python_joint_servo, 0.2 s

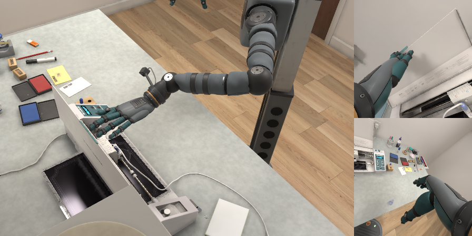R joints 139 10 -90 112 -78 88 -78, 320 61 443, 0 0 -100, 100 0 0, 96, tips 15 -12 123, 21 106 124, 4 106 125, -13 107 122, -28 104 102. L joints 66 92 -81 101 18 -52 90, 458 560 267, 33 33 -88, -62 -63 -47, 31, tips 56 -104 75, 27 -141 100, 4 -159 90, -18 -145 97, -40 -121 88. Torso joints 779. Camera 211 1345 1162, 6 -70 -71, -99 -15 6
right.servo_j([2.431, 0.167, -1.564, 1.950, -1.357, 1.532, -1.362])
right.gripper.move(0.096)
right.move_thumb(0.015, -0.012, 0.123)
right.move_index(0.021, 0.106, 0.124)
right.move_middle(0.004, 0.106, 0.125)
right.move_ring(-0.013, 0.107, 0.122)
right.move_little(-0.028, 0.104, 0.102)
left.servo_j([1.147, 1.613, -1.407, 1.763, 0.320, -0.902, 1.562])
left.gripper.move(0.031)
left.move_thumb(0.056, -0.104, 0.075)
left.move_index(0.027, -0.141, 0.100)
left.move_middle(0.004, -0.159, 0.090)
left.move_ring(-0.018, -0.145, 0.097)
left.move_little(-0.040, -0.121, 0.088)
torso.move(0.779)

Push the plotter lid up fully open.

right.servo_j([2.433, 0.172, -1.562, 1.957, -1.355, 1.532, -1.359])
left.servo_j([1.144, 1.629, -1.409, 1.799, 0.320, -0.920, 1.572])
left.move_thumb(0.056, -0.103, 0.075)
left.move_index(0.027, -0.144, 0.097)
left.move_middle(0.004, -0.157, 0.096)
left.move_little(-0.040, -0.123, 0.085)
